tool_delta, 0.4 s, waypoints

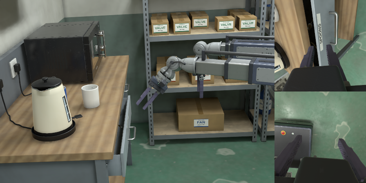R 289 716 1759, 0 100 0, 3 0 100, 80. L -17 658 1505, -65 76 -7, 76 65 -2, 26. Camera 830, -2 37 93, 100 6 0

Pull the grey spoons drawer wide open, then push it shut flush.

R501499578 L505551559
